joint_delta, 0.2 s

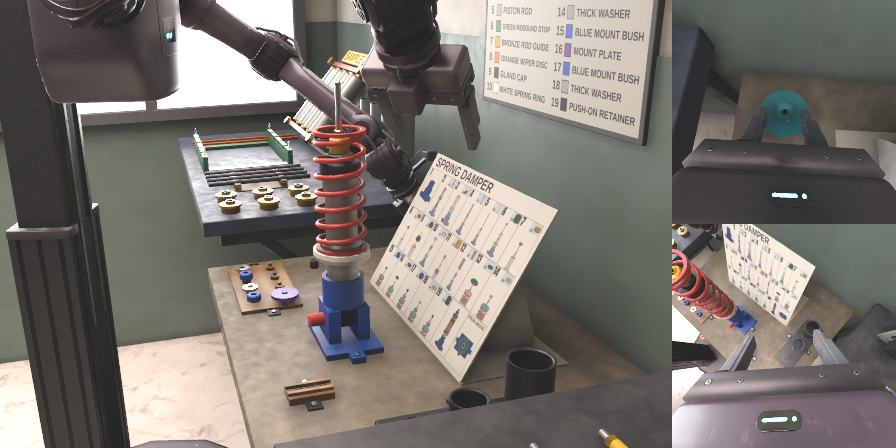R joints 121 78 -118 86 -68 34 -135, 529 -399 412, 29 52 -80, 87 -49 0, 83. L joints 52 38 -88 67 -19 -37 -70, 636 272 68, 59 16 -79, 26 -97 0, 47. Torso joints 819. Base. Camera 409 -1225 575, 0 95 -31, 100 -1 -3

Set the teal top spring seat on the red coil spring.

R499499500499500500500500 L492459491425523532487500 B500500500
